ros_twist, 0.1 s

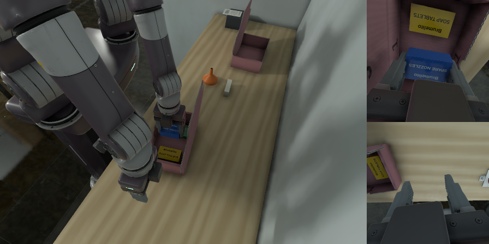R 336 -297 210, 0 0 -100, 2 -100 0, 59. L 322 -55 103, 1 -1 -100, -100 -2 -1, 69. Base. Camera 470 -451 714, -15 58 -80, 97 26 0

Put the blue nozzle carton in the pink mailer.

right_twist: {linear: {x: 0.000, y: 0.000, z: 0.000}, angular: {x: 0.00, y: 0.00, z: 0.00}}
right_gripper: {position: 0.059}
left_twist: {linear: {x: 0.000, y: 0.011, z: -0.079}, angular: {x: 0.00, y: 0.01, z: -0.04}}
left_gripper: {position: 0.067}
cmd_vel: {linear: {x: 0.000, y: 0.000}, angular: {z: 0.00}}
